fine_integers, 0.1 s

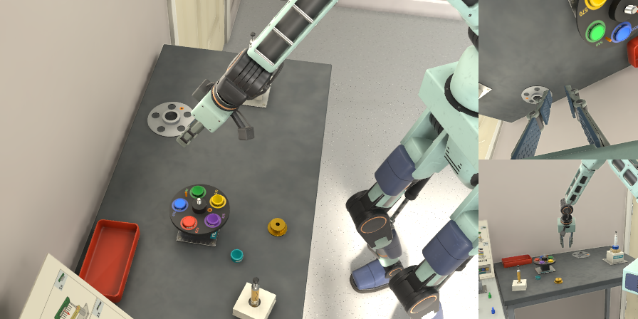R 610 -185 121, 32 -39 -86, 77 64 0, 31. Camera 817 684 1105, -22 -60 -77, -94 34 1
60972,-18513,12051,11163,23948,-3115,3148

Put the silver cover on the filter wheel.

60672,-24355,10951,11231,23824,-3126,3149
